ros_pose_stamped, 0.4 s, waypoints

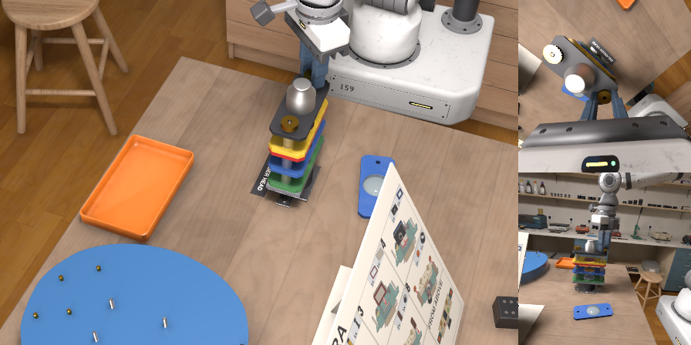R 456 -50 197, 0 1 -100, -70 -72 0, 23. Camera 1325 142 1011, -61 -19 -76, -32 95 2
pose: {position: {x: 0.4560, y: -0.0502, z: 0.1974}, orientation: {x: -0.926, y: 0.377, z: 0.003, w: 0.002}}
gripper: {position: 0.0231}

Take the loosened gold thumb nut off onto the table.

pose: {position: {x: 0.4578, y: -0.0509, z: 0.2004}, orientation: {x: -0.997, y: -0.071, z: -0.001, w: 0.001}}
gripper: {position: 0.0001}
